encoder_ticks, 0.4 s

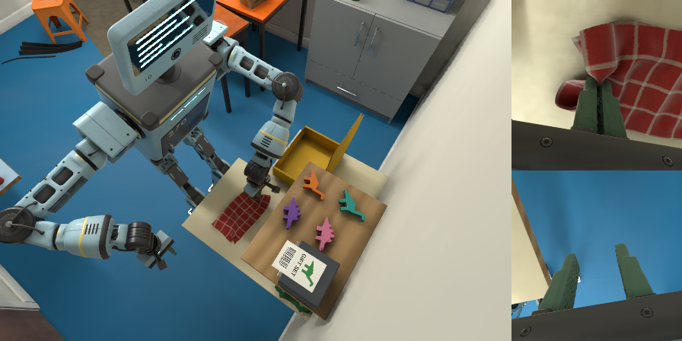R joints 78 93 -76 132 70 -66 -136, 342 -417 886, 19 0 -98, -1 -100 0, 40. L joints 113 5 -123 92 90 -57 -99, 429 0 795, -1 0 -100, -10 -99 0, 3. Torso joints 446. Base. Camera 742 -372 1936, -30 35 -89, 80 60 -3
2931,3111,1184,3552,2842,1299,498,40,3334,2103,646,3093,3077,1403,916,3,446,0,0,2048

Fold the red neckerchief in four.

2930,3111,1184,3552,2842,1299,498,40,3368,2083,692,3099,3114,1357,926,5,446,0,0,2048
